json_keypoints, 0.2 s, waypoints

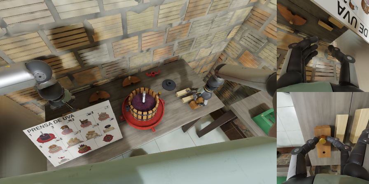R 494 -490 73, -2 8 -100, 97 26 0, 20, tips 0 -21 144, 23 102 130, 0 17 146, -23 103 129. L 502 331 273, 31 28 -91, -67 75 0, 27, tips 0 23 145, 23 -22 146, 0 -21 147, -23 -21 147. Base. Camera 125 -11 873, 54 -8 -84, -15 -99 0
{"right": {"points": [497.1, -499.6, 192.1, 474.7, -495.2, 72.6, 513.8, -484.8, 72.5], "thumb": [0.0, -20.8, 144.3], "index": [23.0, 101.6, 130.1], "middle": [0.0, 17.4, 146.3], "ring": [-23.0, 102.6, 129.0]}, "left": {"points": [464.5, 297.4, 382.0, 486.2, 348.5, 273.0, 517.6, 313.2, 273.0], "thumb": [0.0, 23.5, 145.0], "index": [23.0, -21.9, 146.3], "middle": [0.0, -21.4, 146.7], "ring": [-23.0, -21.2, 146.7]}, "base": [0.0, 0.0, 0.000]}

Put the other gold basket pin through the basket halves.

{"right": {"points": [497.4, -499.5, 192.3, 478.6, -494.0, 72.8, 510.4, -485.6, 72.7], "thumb": [0.0, -16.9, 144.3], "index": [23.0, 102.6, 129.9], "middle": [0.0, 14.5, 146.3], "ring": [-23.0, 103.4, 128.7]}, "left": {"points": [464.7, 297.4, 381.9, 486.4, 348.6, 272.9, 518.1, 313.0, 272.9], "thumb": [0.0, 23.9, 145.1], "index": [23.0, -22.1, 146.2], "middle": [0.0, -22.2, 146.7], "ring": [-23.0, -20.9, 146.9]}, "base": [-0.1, 0.0, 0.000]}
